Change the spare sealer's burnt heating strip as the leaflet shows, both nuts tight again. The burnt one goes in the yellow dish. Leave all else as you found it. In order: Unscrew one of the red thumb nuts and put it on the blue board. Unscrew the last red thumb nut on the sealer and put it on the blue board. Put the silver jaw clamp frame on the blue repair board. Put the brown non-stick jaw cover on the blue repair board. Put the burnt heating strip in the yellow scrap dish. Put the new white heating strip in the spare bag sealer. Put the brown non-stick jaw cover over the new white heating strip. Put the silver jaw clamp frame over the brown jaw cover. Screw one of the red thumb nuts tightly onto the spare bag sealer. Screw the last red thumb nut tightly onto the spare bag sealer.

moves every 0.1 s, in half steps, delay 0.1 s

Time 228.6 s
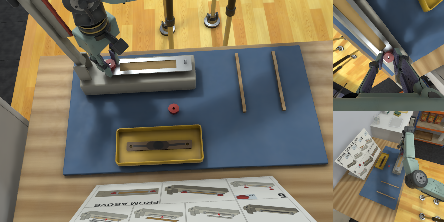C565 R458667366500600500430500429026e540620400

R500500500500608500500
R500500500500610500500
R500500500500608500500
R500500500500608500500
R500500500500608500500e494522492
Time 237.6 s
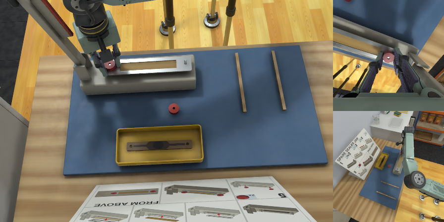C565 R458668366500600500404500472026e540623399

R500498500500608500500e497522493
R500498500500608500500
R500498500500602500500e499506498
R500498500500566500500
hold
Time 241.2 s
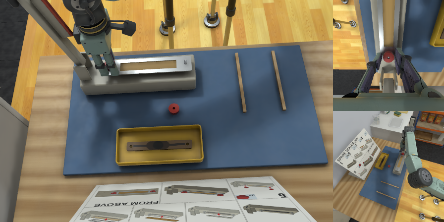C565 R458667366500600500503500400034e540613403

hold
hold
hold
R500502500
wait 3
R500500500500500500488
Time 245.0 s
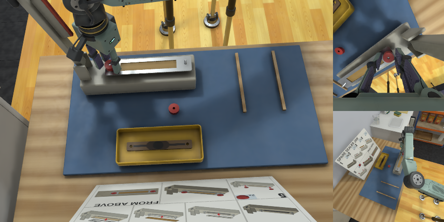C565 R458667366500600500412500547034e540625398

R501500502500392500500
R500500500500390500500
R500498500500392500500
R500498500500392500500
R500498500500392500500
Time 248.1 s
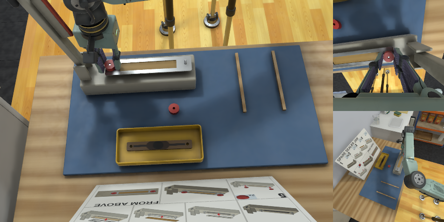C565 R458667366500600500402500520026e541623399

R500506500502588499500
R500504500500546500500
hold
hold
R500504500500500500514
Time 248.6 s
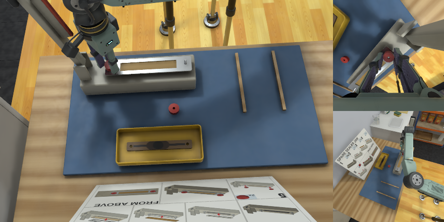C565 R458667366500600500430500572026e540626398

R500504500500500500512
hold
hold
hold
hold
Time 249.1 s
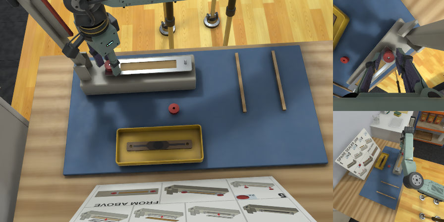C565 R458668366500600500430500572038e540626398

R503474500500498500504
R511454494500492500500
R541460477500466500500
R571482458500440500500
R591498447500426500500
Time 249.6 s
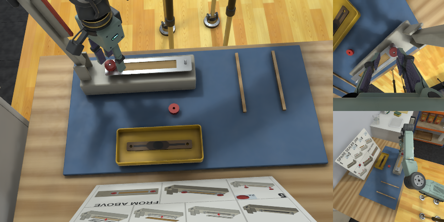C565 R464661362500600500419500559042e542623399

R594502445500424500500
R597504442500420500500
R593510446500424500500
R586526451500426500500
R571542461500436500500e538520506
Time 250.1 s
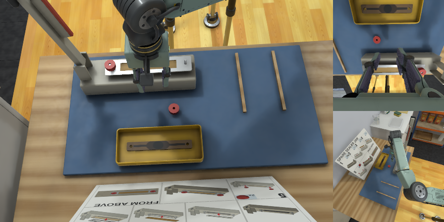C565 R489662348499600500400499492042e556621403

R547552472500454497500e526530500
R526552484499474498500e516524497
R508540494
R502526499500498500500
R500512500
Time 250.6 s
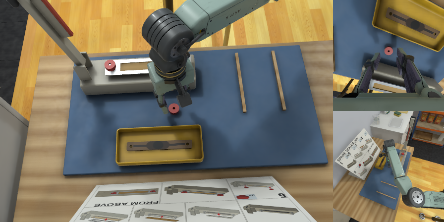C565 R498674342500600500407500463042e563627403

R500504500
hold
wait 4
R500518500
R499536498
R499544498
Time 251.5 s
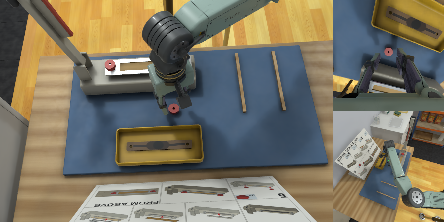C565 R498676343500600500407500463042e563628403

R500536500
R500526500
R500516500
R500508500
hold
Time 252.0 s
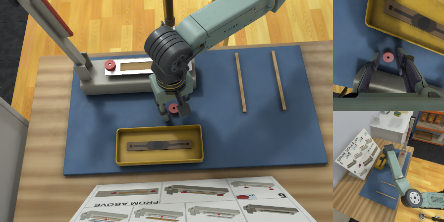C565 R497685342500600500407500463042e564632402

hold
R500500500500500500478
hold
hold
hold
hold
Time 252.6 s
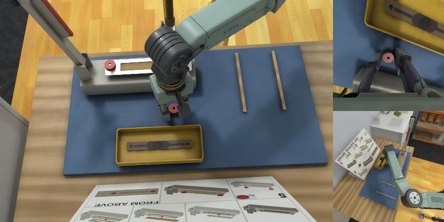C565 R497685342500600500407500463030e564632402

hold
hold
R500500500500500500493
R500494500
R500470500
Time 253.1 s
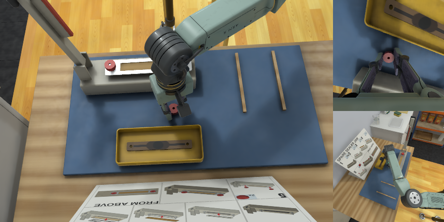C565 R497685342500600500407500463026e564632402

R500444500
R500440500
R498452501
R500474500
hold
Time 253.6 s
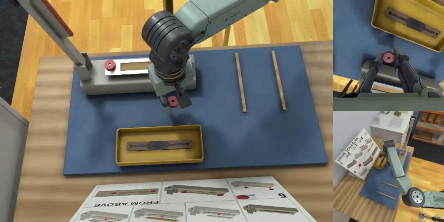C565 R497674342500600500407500463026e563627403

R500500500
hold
R501496502500496500500
R504484512500480500500
R508468527500458500500
R514454543500432500500
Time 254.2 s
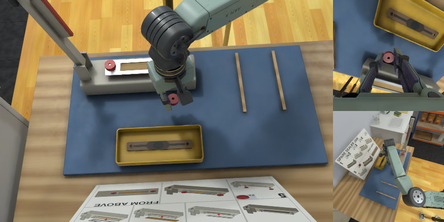C565 R498671343500600500409500458026e563625404

R518452557500412500500
R524464571500404500500
R526482577501408502500e552468543
R524492571501420502500
R519498556503438500500
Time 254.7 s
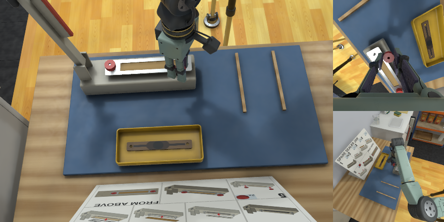C565 R503662359500600499464499407026e574615413

R509504534503462500500
R504510515503482500500
R501510504
hold
hold
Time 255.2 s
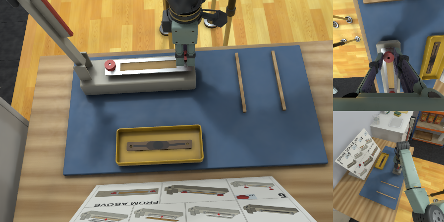C565 R506663367500600500495500400026e579612418

hold
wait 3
R502504499
R502510499
R502512499
R499510498
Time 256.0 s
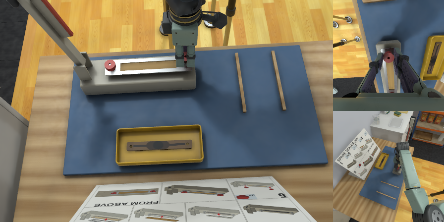C565 R506664367500600500495500400026e580612418

hold
R500502500
hold
hold
R500508500500490500500
R500514500500482500500
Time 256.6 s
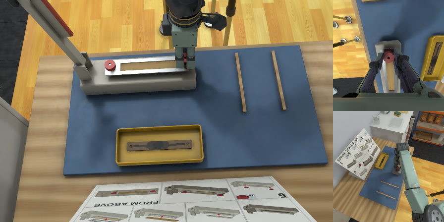C565 R506665367500600500495500400026e580613418

R500512500500486500500
hold
R500504497499498498504
hold
hold
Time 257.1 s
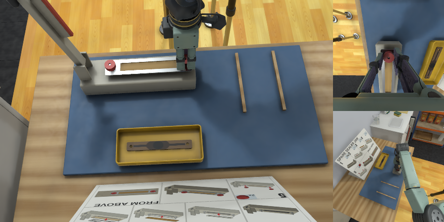C565 R506666367500600500504500400026e580612418

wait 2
R502504499498546501500
R502504499498592501500
R500504497500612500500e507544484
R499504498500612500500
R499504498500612500500
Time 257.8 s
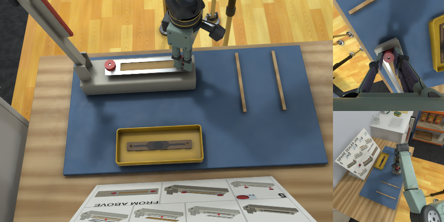C565 R506667367500600500454500411026e580617416

R500504500500612500500
R500504500500612500500
R500504500500616500500
R500504500500612500500e502506499
R500504500500612500500
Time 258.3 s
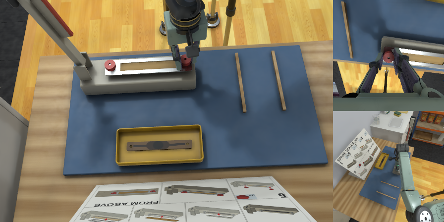C565 R506667367500600500400500494026e581625413

R500504500500614500500e498494501
R500504500500614500500e500494503
R500504500500614500500
R500504500502612499500e500498500
R500504500500614497500
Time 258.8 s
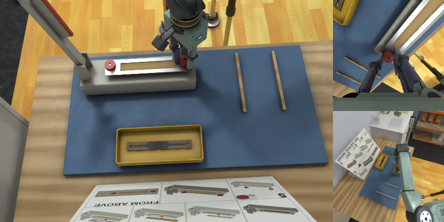C565 R506667367499600500442500582026e581625413

R501504502499610498500
R501504502500612500500e501498502
R501504502500612500500
R500504500500612500500e500502500
R502504499502614499500e500492503
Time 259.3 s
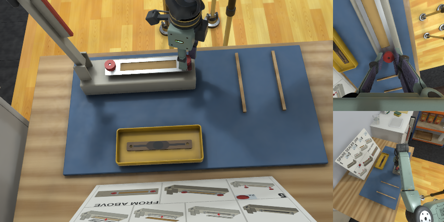C565 R505667367500600500540500592026e581625413

R502504499502612499500
R503504500499610498500e501500502
R502504499499612498500e500494503
R502504499500614497500
R502504499502612499500e499510496
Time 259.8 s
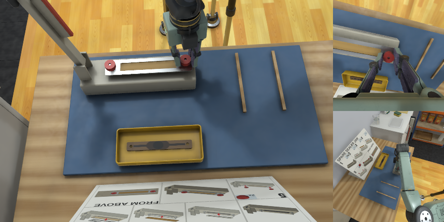C565 R505667367500600500599500513026e581624413

R502504499502604499500e503496503
R502504499500566500500
R502504499500526500500
hold
hold
